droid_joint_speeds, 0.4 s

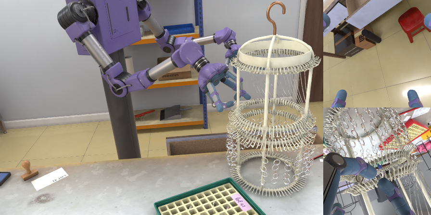R joints 24 -6 95 3 -83 24, 783 -287 993, 74 -25 -62, 66 7 75, 11, tips 0 -15 163, 121 0 175, 0 16 162, -126 0 173. L joints 10 33 92 91 -77 62, 668 327 898, 54 -55 -64, -72 -70 -1, 195, tips 0 110 179, 110 0 179, 0 -110 179, -110 0 179. Camera 1049 -1260 1458, -47 78 -42, 88 47 -11

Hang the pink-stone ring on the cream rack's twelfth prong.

[0.07, 0.03, -0.06, 0.09, -0.07, -0.01, 1.00, 0.000, 0.000, 0.000, 0.000, 0.000, 0.000, 0.004, -0.001, -0.001, 0.000, 0.000, 0.000, 0.00, 0.00, 0.00, 0.00, 0.00, 0.00, 0.00, 0.000, 0.000, 0.000, 0.000, 0.000, 0.000, 0.000, 0.000, 0.000, 0.000, 0.000, 0.000]
